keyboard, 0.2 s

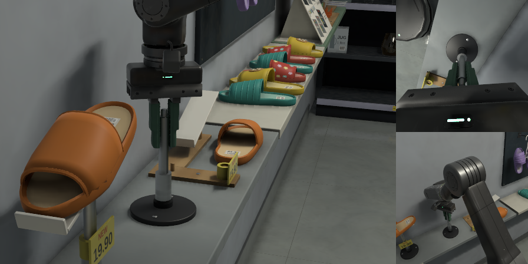R -46 337 994, 0 100 0, -97 0 -25, 15. Camera 464, 1 31 95, 100 -2 0

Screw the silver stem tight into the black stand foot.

> a1 e21 x15
